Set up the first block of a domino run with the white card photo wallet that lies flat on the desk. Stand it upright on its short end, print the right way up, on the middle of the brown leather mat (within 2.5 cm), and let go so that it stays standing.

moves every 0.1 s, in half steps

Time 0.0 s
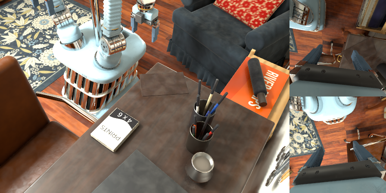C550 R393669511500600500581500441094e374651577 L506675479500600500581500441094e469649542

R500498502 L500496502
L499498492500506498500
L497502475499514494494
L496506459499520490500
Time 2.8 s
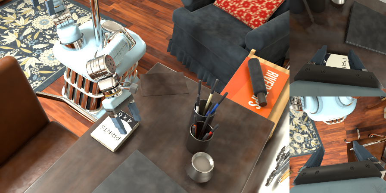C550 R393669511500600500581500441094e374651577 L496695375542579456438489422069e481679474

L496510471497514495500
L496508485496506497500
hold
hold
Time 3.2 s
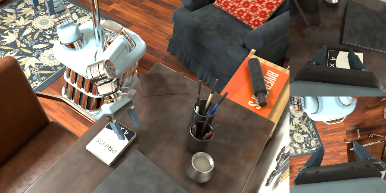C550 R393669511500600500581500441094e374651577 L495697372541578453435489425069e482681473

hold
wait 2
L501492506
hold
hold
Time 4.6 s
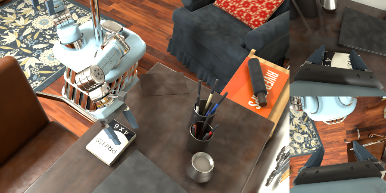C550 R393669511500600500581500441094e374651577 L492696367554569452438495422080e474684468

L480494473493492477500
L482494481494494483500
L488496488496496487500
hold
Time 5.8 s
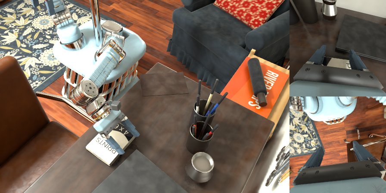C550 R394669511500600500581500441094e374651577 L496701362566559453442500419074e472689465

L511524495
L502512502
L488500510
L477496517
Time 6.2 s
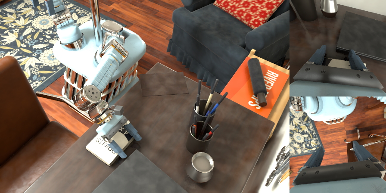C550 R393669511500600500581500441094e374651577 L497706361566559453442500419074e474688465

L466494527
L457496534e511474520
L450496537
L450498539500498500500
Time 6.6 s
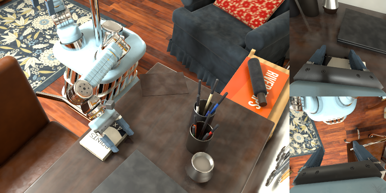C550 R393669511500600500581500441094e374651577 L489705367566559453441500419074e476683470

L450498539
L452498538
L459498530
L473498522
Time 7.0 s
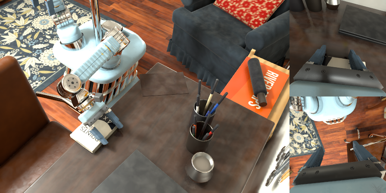C550 R393669511500600500581500441094e374651577 L479705374566559453442500418074e475678474

L484498514
hold
hold
hold
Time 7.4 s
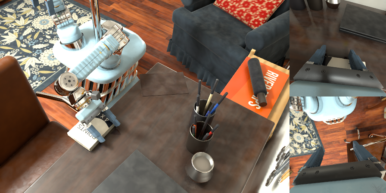C550 R393669511500600500581500441094e374651577 L477705376566559453442500418074e475677474

L504484499501500492497
L507470495504502484493
L502460498507504479500
L493462505509504477495
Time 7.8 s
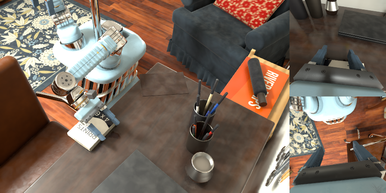C550 R393669511500600500581500441094e374651577 L478700375571553454441509420062e472678473

L482466512514506474500
L471470516518508472496
L467474521520510473500
L462480525520510473495
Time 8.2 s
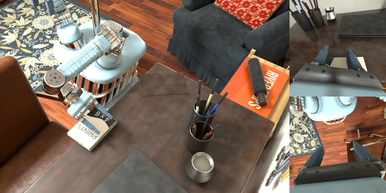C550 R393669511500600500581500441094e374651577 L472696378578545456440530426053e467678473

L458484526522512471500
L456486528525512469496e478502497
L454486528527512469500e478504497
L454490528526510471497
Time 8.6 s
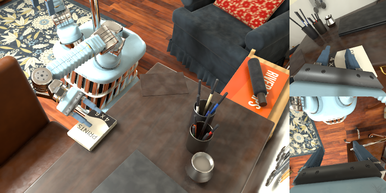C550 R393669511500600500581500441094e374651577 L463693383582535456443555438046e463678473

L454490528524510471500
L454492528524512471500
L454496528524512471500
L456498526526512471500
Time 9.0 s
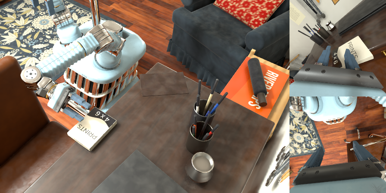C550 R393669511500600500581500441094e374651577 L453693388585526454453575454046e458677474

L458504522526510471500e469494508
L463510521524510471500e466492513
L467516517525512469500e468492512
L474520512525512469500e472496510
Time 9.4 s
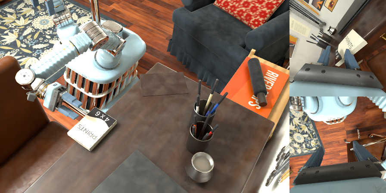C550 R393669511500600500581500441094e374651577 L446696392586516451468591473046e452675476

L481526507524510471500
L485530504522510471500
L490532501522510471500
L492532499520510473500
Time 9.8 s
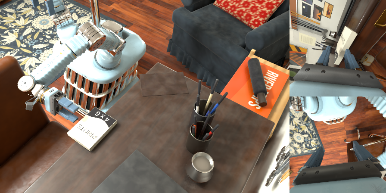C550 R393669511500600500581500441094e374651577 L443703392584506447486598490046e449676477

L494530497518510476500e484504500
L498526498515508480500e484502502
L498516500510506485500
L500510500507502491500
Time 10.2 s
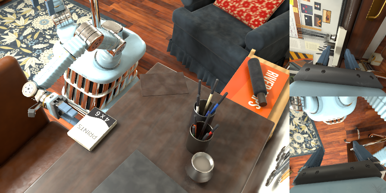C550 R393669511500600500581500441094e374651577 L443708391582501443499600499046e447676477

hold
hold
hold
L509496495500502500496
L520498487
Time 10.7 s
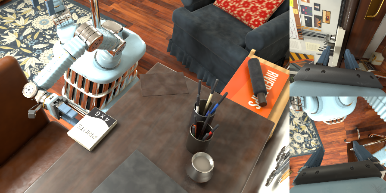C550 R393669511500600500581500441094e374651577 L443709391582500443500600500042e447676477

L536498477498502500495
L540498473
L538498475500502500495
L529496482
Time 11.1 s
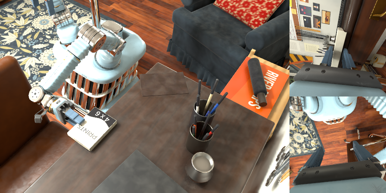C550 R393669511500600500581500441094e374651577 L451709385581500442500600500032e450676476

L520496491500500500495
L509496495
L502498500500500500495
hold
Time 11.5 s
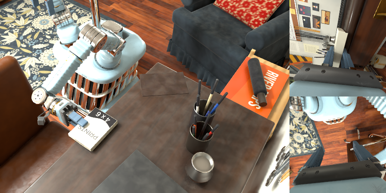C550 R393669511500600500581500441094e374651577 L453709384581500442500600500026e451677475

L500496502500500500495
hold
hold
L507482519492500503500
L515468535483498506500
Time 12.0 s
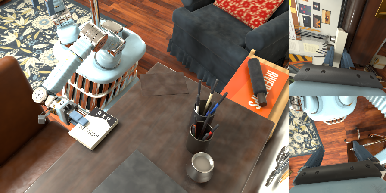C550 R393669511500600500581500441094e374651577 L454708386581499442499600497026e452676476

L526456546475496508500
L535456550472496510500
L547456553468496514500
L555460556465496517500
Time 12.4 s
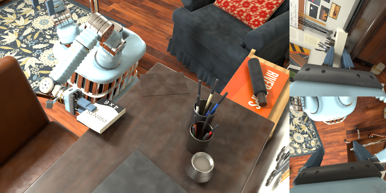C550 R393669511500600500581500441094e374651577 L462700395583495444490597477026e458668483

L560464557465494517500
L564466558465494519500
L568468558463496519500
L568470558463496519500
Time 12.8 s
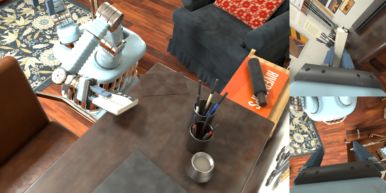C550 R393669511500600500581500441094e374651577 L475694407585493448478586453026e468662492

L570472561463496519500
L570474561465496521500
L574474561465496521500
L574476559465494521500
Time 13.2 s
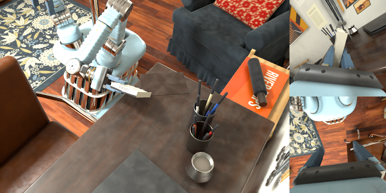C550 R393669511500600500581500441094e374651577 L490689418587493452468567433026e478657504

L572480559463494521500
L570482559463496521500
L570482559465496519500
L569484556465496519500
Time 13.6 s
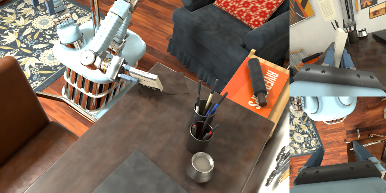C550 R393669511500600500581500441094e374651577 L504687430590494456462543418026e487655516

L565486554465496519500
L561490551465496521500
L560492549465496521500e520498557
L554496544467496519500
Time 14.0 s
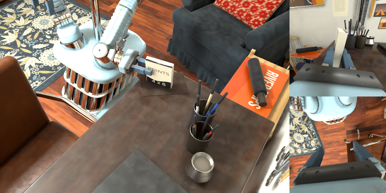C550 R394669511500600500581500441094e374651577 L517685440591497459460516410026e493654529

L545502539471496516500
L536506531478498515500
L519504519487498508500
hold
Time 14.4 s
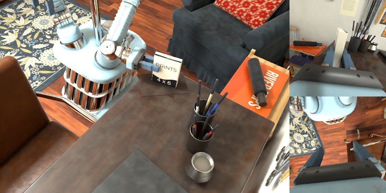C550 R393669511500600500581500441094e374651577 L523687445592500461461500408026e495654536

hold
hold
hold
L495502505
L493506509
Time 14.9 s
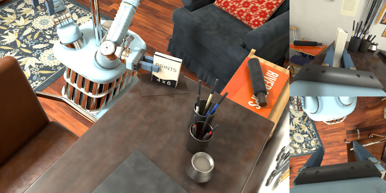C550 R393669511500600500581500441094e374651577 L523688445592500461461500408026e495654536

L493510507498500498500
L497510506
hold
hold
hold
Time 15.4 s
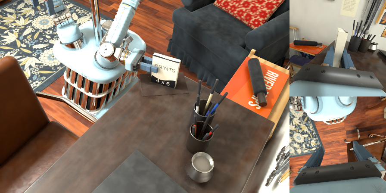C550 R393669511500600500581500441094e374651577 L522689445592498461461499408026e495654535

L500502502502500500522
hold
hold
L499496504
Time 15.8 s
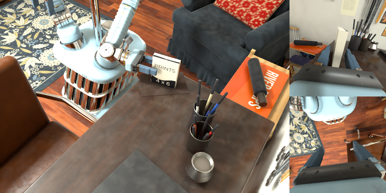C550 R393669511500600500581500441094e374651577 L522690445592499461461500408048e495654535

L491494507500500500504
L478494513
L454490522500500500510
L429486532
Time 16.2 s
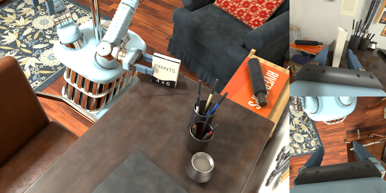C550 R393669511500600500581500441094e374651577 L518689448592499461461501408062e495654535

L412484538498500500509
L405484541
L418486537500500500504
L441488528
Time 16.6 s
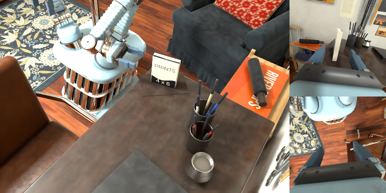C550 R393669511500600500581500441094e374651577 L500687455592499460460500408075e494654533

L465492517
hold
L495496503
hold
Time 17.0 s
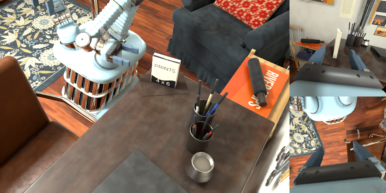C550 R393669511500600500581500441094e374651577 L496686457592499460460500408075e493654532

hold
hold
hold
hold
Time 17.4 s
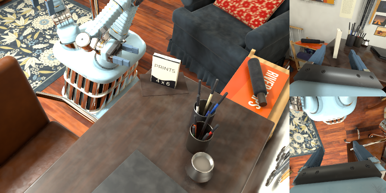C550 R393669511500600500581500441094e374651577 L496686457592499460460500408075e493654532

hold
hold
hold
hold
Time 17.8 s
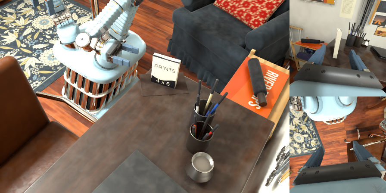C550 R393669511500600500581500441094e374651577 L496686457592499460460500408075e493654532

done
